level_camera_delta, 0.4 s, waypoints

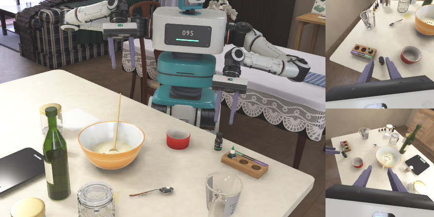R -128 475 1347, 16 71 -69, -98 0 -22, 60. L 248 641 1244, -18 74 -65, -96 0 26, 44. Base. Camera 749, 2 44 90, 100 -4 0

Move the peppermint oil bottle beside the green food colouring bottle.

R500500499500499500500 L497506509495501501500 B500500500
